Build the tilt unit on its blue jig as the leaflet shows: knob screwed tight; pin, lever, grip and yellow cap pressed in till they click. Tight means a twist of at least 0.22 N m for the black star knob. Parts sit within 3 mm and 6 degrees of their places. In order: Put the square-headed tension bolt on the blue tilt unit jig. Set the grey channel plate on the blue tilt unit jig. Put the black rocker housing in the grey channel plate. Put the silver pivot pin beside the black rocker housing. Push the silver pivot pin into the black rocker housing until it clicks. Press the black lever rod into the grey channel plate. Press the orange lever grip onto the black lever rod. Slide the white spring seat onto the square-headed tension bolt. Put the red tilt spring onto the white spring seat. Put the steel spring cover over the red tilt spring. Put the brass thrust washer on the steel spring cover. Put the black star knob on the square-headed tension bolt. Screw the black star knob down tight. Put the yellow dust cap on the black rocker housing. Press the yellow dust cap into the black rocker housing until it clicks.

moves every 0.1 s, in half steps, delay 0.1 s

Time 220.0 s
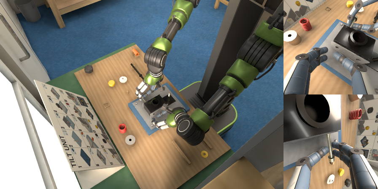C557 R493705382450580468432440457005t500488645i512510646m488510646e550626466 L511705352438571534549501587014t500516645i512485647m488485647e593621368

L503518503
L503516501
L504516505
L506516505
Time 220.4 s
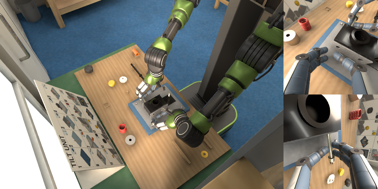C557 R494705383450580468432440457005t500488645i512510646m488510646e550626466 L511707352438570535550502587013t500516645i512485647m488487645e590619365

L506514506501500496500m500497502
Lm500496503
hold
Lm500495503
R503498497 Lm500494504
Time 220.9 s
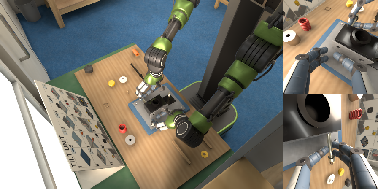C557 R493705383450580468432440457005t500488645i512510646m488510646e550626465 L511707351438570535550502587012t500516645i512485647m488488645e590619365

R506500492
R510500486 Lm500493504
R513498481 Lm500493504
R514498477 Lm500492505
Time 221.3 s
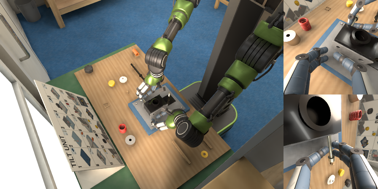C557 R494706381450580468432440457005t500488645i512510646m488510646e550625465 L511707351438570535550502587013t500516645i512485647m488487645e590619365

R514498477
R510498484 Lm500491505
L506516506m500490505
hold
